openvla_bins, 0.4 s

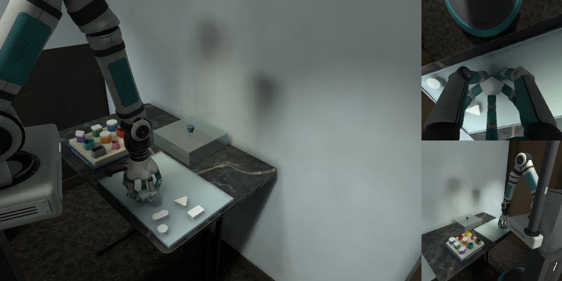R -221 175 958, -4 86 52, 45 -45 77, 35, tips 0 -24 147, 24 -8 146, 15 21 146, -16 22 146, -24 -8 146. Base. Camera 1455, 4 -86 -51

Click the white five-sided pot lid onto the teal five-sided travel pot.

81 89 163 128 139 134 33 128 128 128 128 128 128 128 128 128 128 128 128 128 128 128 128 128 128
